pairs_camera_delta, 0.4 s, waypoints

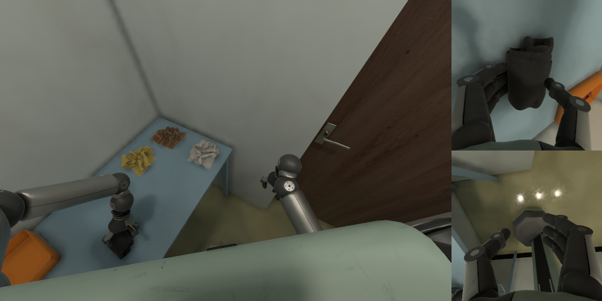R 218 183 758, 0 57 82, 85 43 -29, 57, tips 0 -38 145, 23 36 147, 0 36 147, -23 36 147. L -469 387 732, -32 83 45, -52 24 -82, 63, tips 0 40 145, 23 -41 146, 0 -40 147, -23 -40 147. Base. Head -9 54. Camera 1658, 0 -58 -81

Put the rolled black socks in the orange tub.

R: position x=+0 y=+0 z=+0 grip=+1 thumb thumb_x=+0 thumb_y=+0 thumb_z=+0 index index_x=+0 index_y=+1 index_z=+0 middle middle_x=+0 middle_y=+0 middle_z=+0 ring ring_x=+0 ring_y=+0 ring_z=+0 | L: position x=-4 y=+5 z=-1 rotation rx=-2.3 ry=-1.0 rz=+0.7 grip=-27 thumb thumb_x=+0 thumb_y=-16 thumb_z=-3 index index_x=+0 index_y=+13 index_z=-1 middle middle_x=+0 middle_y=+12 middle_z=-1 ring ring_x=+0 ring_y=+12 ring_z=-1
